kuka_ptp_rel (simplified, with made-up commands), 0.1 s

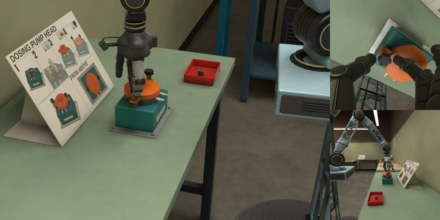R joints -26 23 -8 118 5 39 80, 585 187 152, 0 0 -100, 42 -91 0, 35, tips 0 -31 176, 30 100 174, 0 28 178, -30 100 174. Torso joints 496. Camera 248 1566 856, 15 -86 -48, -98 -19 3

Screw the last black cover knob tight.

PTP_REL {A1 1.75, A2 0.00, A3 2.15, A4 0.01, A5 -1.37, A6 -0.09, A7 -8.02}
GRIP(35.7)
SET_index({index_x 0.0, index_y 3.9, index_z -2.7})
SET_ring({ring_x 0.0, ring_y 3.9, ring_z -3.2})
